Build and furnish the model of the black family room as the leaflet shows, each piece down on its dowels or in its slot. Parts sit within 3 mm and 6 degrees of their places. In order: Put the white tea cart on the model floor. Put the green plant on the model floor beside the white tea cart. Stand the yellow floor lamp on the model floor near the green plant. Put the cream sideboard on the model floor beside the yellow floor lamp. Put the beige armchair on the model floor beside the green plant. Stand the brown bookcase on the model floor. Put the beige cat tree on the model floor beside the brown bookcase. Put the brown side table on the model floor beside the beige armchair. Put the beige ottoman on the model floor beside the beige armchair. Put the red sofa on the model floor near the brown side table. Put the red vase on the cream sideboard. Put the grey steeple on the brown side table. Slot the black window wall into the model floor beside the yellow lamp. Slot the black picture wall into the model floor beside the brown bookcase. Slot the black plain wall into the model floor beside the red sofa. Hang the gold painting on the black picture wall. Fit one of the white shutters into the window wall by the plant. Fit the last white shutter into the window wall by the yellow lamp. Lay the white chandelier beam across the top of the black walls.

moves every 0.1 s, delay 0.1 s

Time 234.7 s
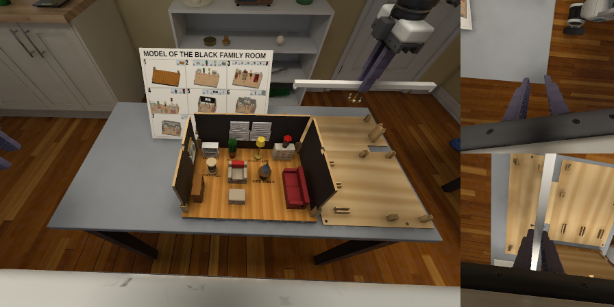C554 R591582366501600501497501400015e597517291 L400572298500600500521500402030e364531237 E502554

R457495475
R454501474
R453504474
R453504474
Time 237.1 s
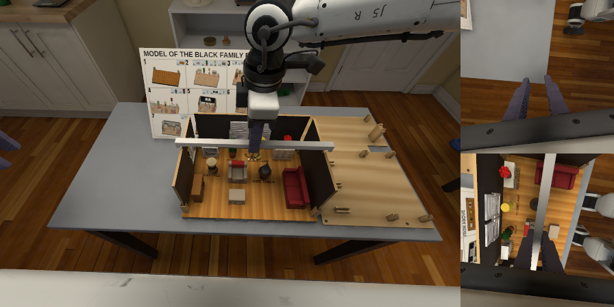C554 R514595322500600497497497400015e581510295 L400572298500600500521500402030e364531238 E502554

R500505500497500500500
R500504500
R500503500
R500502500
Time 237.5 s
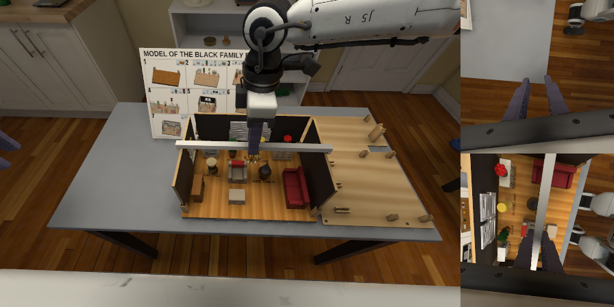C554 R514597322500600493497493400015e580512296 L400572298500600500521500402030e364531237 E502554

hold
R500501501
hold
R500501502
hold
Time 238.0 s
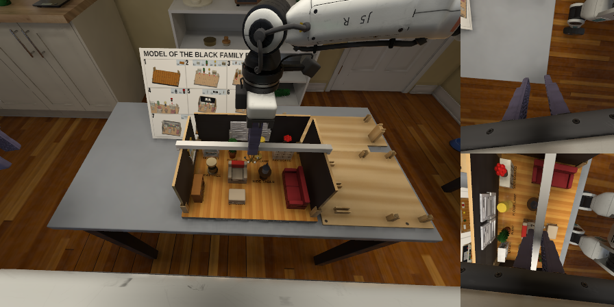C554 R514597322501600493497493400015e580512296 L400572298500600500521500402030e364531238 E502554

hold
R500500501
R500500501501500500500
R500501501502500500500
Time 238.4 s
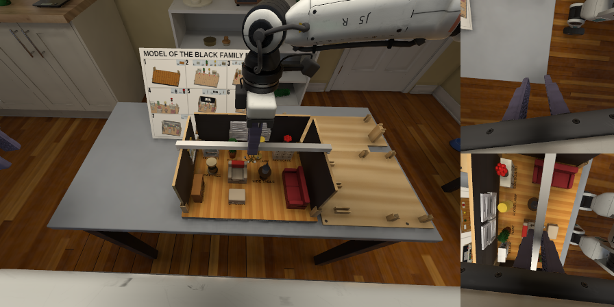C554 R514597323500600493497493400015e580512296 L400572298500600500521500402030e364531238 E502554

R500502501503500500500
R500503500503500500500
R500503500503500500500
R500504499503500500500
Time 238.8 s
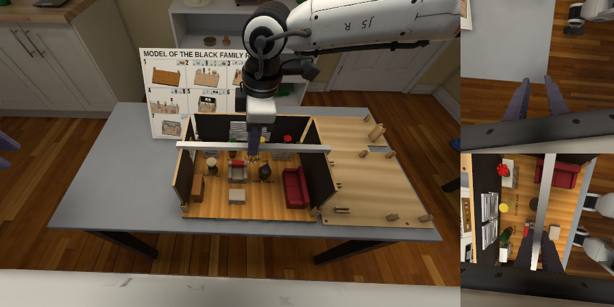C554 R514598323500600497497497400015e580512296 L400572298500600500521500402030e364531238 E502554

hold
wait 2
R500500500500500500515
hold
hold
